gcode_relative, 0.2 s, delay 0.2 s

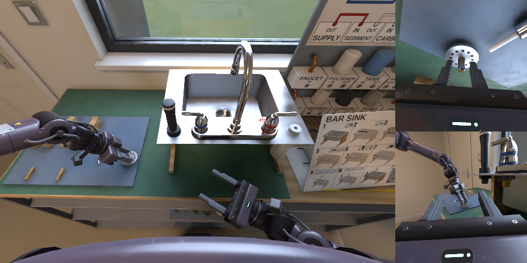R 290 -33 184, 46 87 19, 88 -47 0, 66. L 460 281 44, 20 -36 -91, 87 49 0, 33. Base. Head 0 53. Camera 128 1 646, 60 0 -80, 0 -100 0

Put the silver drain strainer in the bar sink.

T2 G91 G1 X0.0 Y-0.3 Z-0.2 A0.0 B0.0 C0.0 S0.4
